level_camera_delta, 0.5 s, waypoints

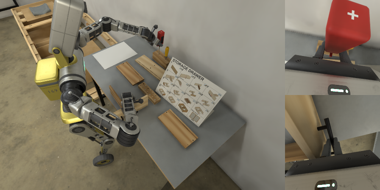R -89 945 529, 0 100 0, 55 0 -83, 11. L 140 799 1125, 58 71 41, 58 0 -81, 42. Base. Camera 1001, 0 80 60, 100 0 0

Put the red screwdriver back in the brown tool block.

R500500500500500500489 L502507503501500500460 B500500500
